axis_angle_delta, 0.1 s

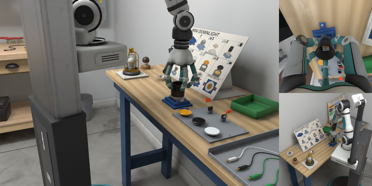R 343 -209 85, 0 1 -100, 24 -97 -1, 62, tips 0 -39 147, 37 -12 147, 23 32 146, -23 32 146, -36 -11 146. Base. Camera -349 -864 405, 56 75 -36, 80 -60 0

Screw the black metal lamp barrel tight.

position: -0.1 0.0 0.0; rotation: 0.00 0.04 -1.00 1.0; gripper: 5.3; thumb: 0.0 0.6 0.0; index: -0.6 0.2 0.0; middle: -0.3 -0.4 0.0; ring: 0.3 -0.3 0.0; little: 0.5 0.1 0.0
base: 0.0 0.0 0.0
